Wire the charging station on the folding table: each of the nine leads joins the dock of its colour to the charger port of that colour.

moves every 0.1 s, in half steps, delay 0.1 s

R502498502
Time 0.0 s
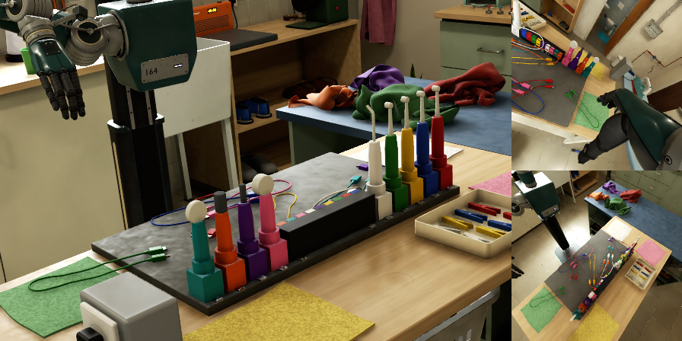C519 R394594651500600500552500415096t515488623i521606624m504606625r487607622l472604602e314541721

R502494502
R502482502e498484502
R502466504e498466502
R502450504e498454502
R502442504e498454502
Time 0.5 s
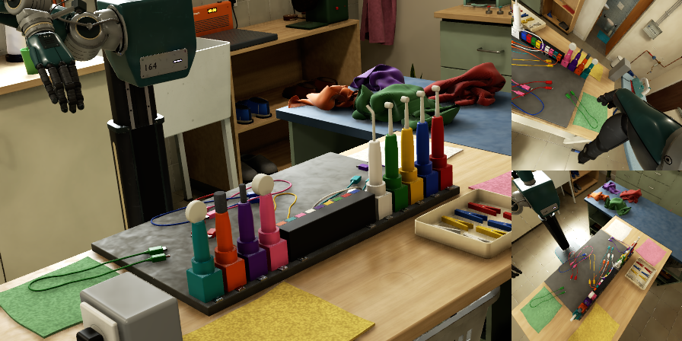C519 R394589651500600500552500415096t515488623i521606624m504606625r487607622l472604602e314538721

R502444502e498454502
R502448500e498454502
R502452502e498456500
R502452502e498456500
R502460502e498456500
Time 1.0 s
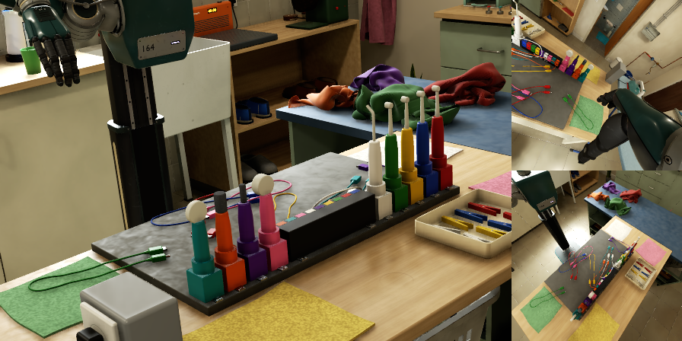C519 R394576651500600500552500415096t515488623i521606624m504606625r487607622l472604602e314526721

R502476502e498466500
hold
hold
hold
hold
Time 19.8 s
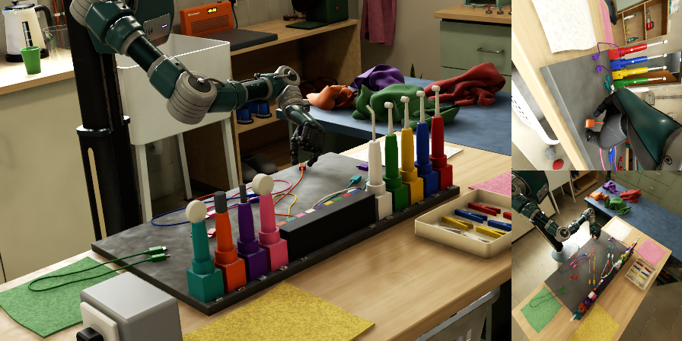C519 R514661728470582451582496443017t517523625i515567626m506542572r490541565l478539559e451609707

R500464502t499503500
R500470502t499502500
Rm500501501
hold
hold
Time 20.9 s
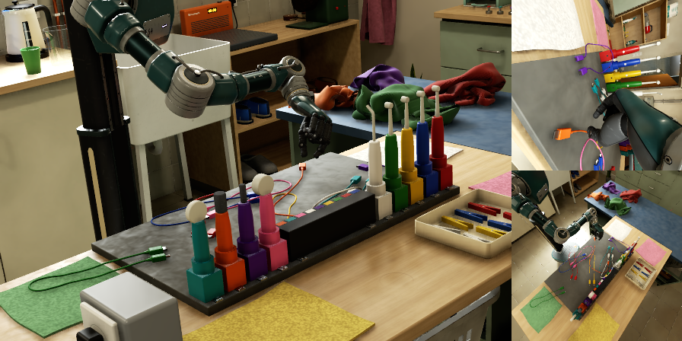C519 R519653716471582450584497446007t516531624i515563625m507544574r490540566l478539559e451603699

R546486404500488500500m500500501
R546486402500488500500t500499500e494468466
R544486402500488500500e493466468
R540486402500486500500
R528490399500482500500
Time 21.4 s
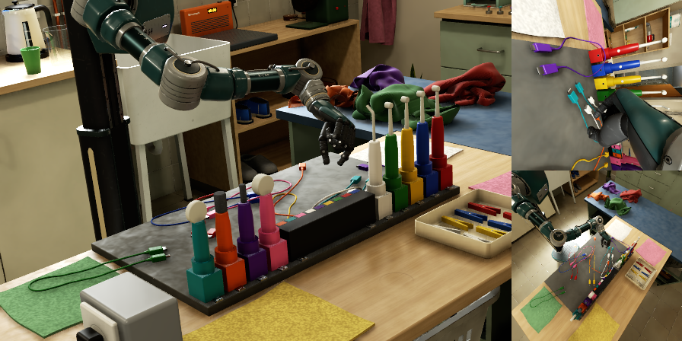C519 R531650691475582448589498454009t515530624i515564625m506544575r490540566l478539559e448595690

R515494397500478500500
R496504404500476500500
R484512417500476500500
R482526447500482502500
R489530475500490500500
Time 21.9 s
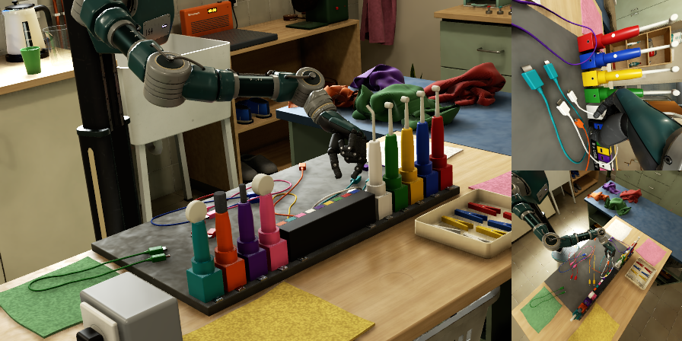C519 R534650666484582445596499471009t515530624i515564625m506544575r490540566l478539559e440591681

R496524496500496500500
Re500496498
hold
hold
R498500504
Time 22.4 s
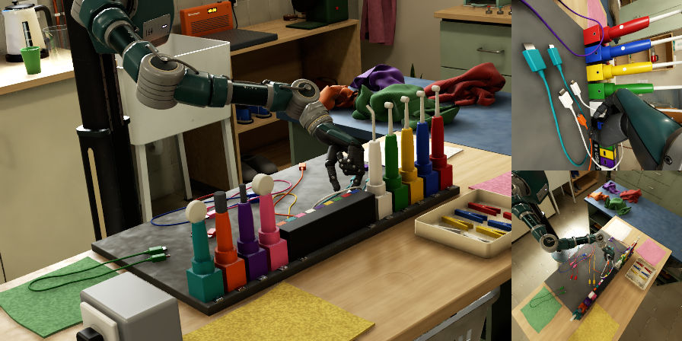C519 R533655663486582444597500475009t515530624i515564625m506544575r490540566l478539559e438591679

hold
hold
R498498504
hold
R498498504
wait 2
R501508488500502498500
R501518472500504496500
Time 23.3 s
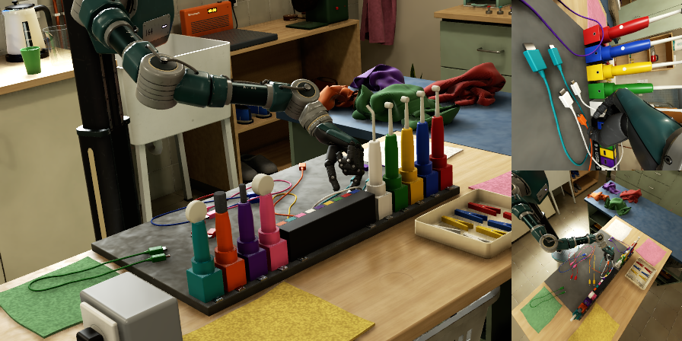C519 R533655663486582444597500475009t515530624i515564625m506544575r490540566l478539559e438591679

R502530462498506496500
R501536466498506496500
R501534480
R498528494500502498500
hold
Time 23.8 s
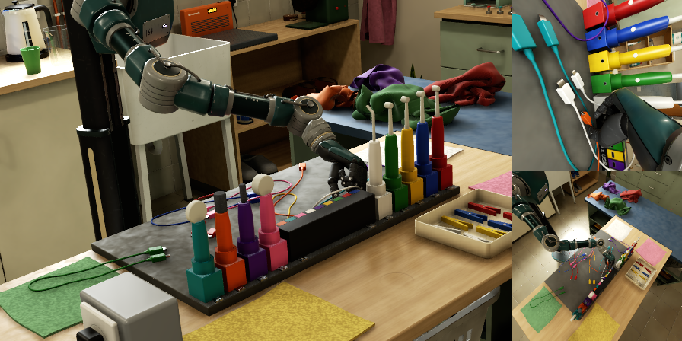C519 R534663655486582444596497471009t515530624i515564625m506544575r490540566l478539559e439594682

R496506502
hold
Rt503500501
hold
R496502502t504499501
R494500506
R494500510t505499500
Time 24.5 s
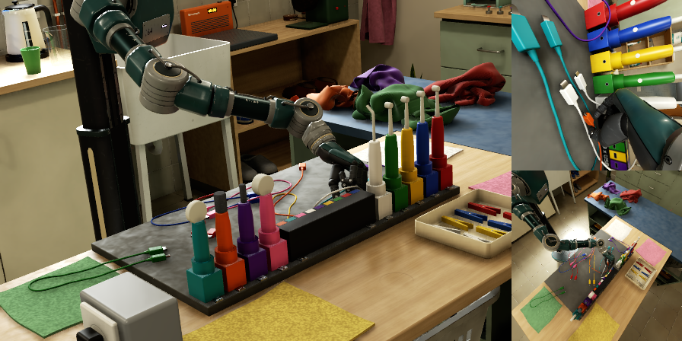C519 R534663656486582444596497471008t513530624i515564625m506544575r490540566l478539559e439595682

R497500516
R501498522t505497501
R505496530t506496501
R503496528t506496501
hold
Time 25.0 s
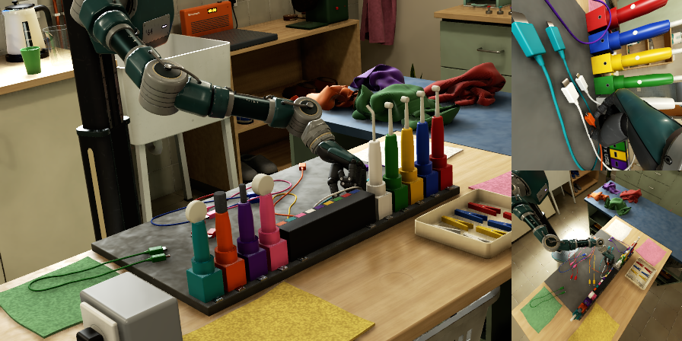C519 R534663658486582444596497471008t514530624i515564625m506544575r490540566l478539559e439596682

R498500508t505498500
hold
Rt501505500i500496500
Rt500504500
Rt500505500
Rt500505500i500495500
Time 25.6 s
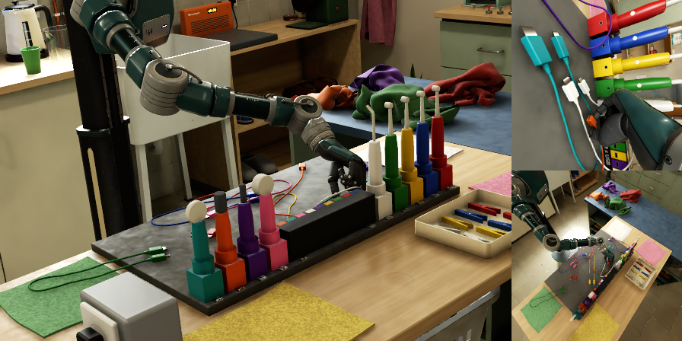C519 R534663660486582444596497471006t515531624i515562625m506544575r490540566l478539559e439596683

Rt500504500
Rt500504500i501494500
Ri501495498
Rt501510497i502487496m500500498r500500498l501500499
Rt502517494i503481493m500500497r500500497l501500497
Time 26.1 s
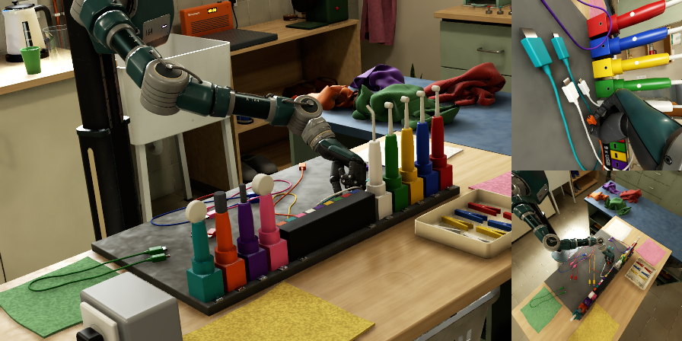C519 R534663660486582444596497471002t515535625i515561626m506544575r490540566l478539559e439596683

Rt502519493i504479492m500500497
Rm500500497r500500497l501500497
Rt502517494m500500497r500500497
Rm500500497l500500498
Rm500500497r500500497l500500498
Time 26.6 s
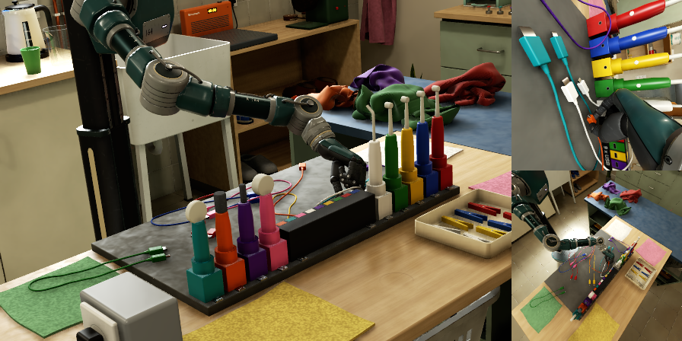C519 R534663660486582444596496471000t515538624i517560626m506544570r490540562l479539556e439596683

hold
R496500506m500500497r500501497l500501498
R496488508
R498476510500500500500m500500497r500501498l500501498
R500462510
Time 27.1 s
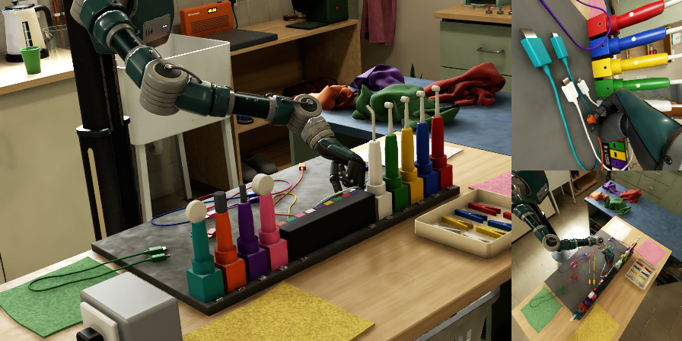C519 R534662661486582445596497471000t515538624i517560626m507544566r490541558l478540552e439596682

R498460510m500501498r500501499l500501499
R498470508
hold
Rm500500499r500502499
hold
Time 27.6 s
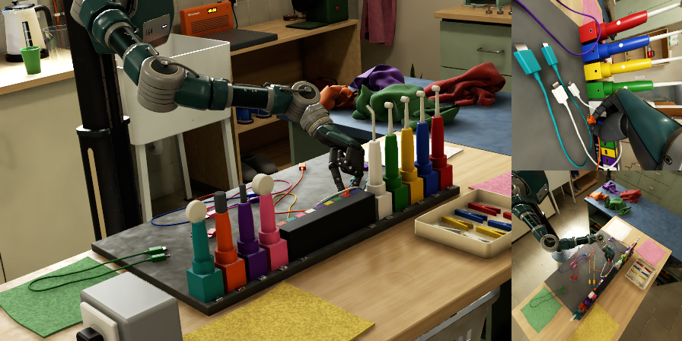C519 R534656662486582444596496471000t515538624i518560626m507545563r490542556l478542551e438593680

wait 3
R500498500
hold
hold
R498498504
hold
hold
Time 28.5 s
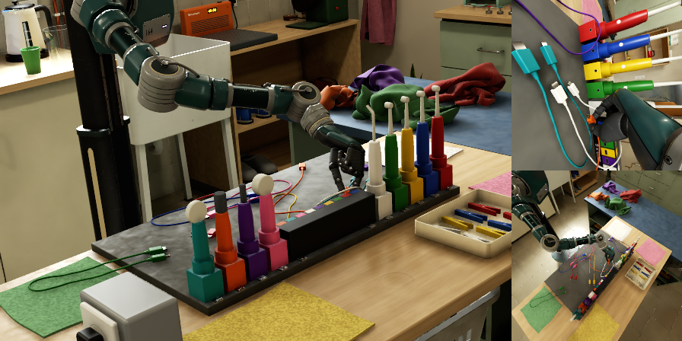C519 R534656662486582444596496471000t515538624i518560626m507545563r490543556l478542551e438593681

R495498524e504496500
R492498550
R489498578
R486498593500498500500
R483498605
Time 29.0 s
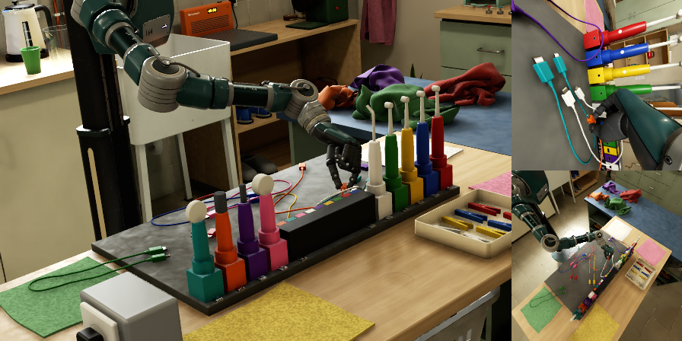C519 R532656670486582444596496471000t515538624i518560626m507545563r490543556l478542551e439594681

R481498609500498500500
R483498611e521516527
R483500611e525516531
R483500611500498500500e526518537
R481502613e526522541
